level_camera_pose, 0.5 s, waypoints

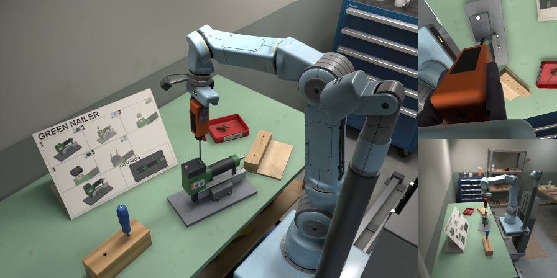R -44 645 903, -16 98 -11, -54 1 84, 41. Base. Camera 1016, 0 64 77, 100 0 0
R489661476484598489446501584041 B500500500

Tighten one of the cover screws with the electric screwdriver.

R489663476485598489447501584032
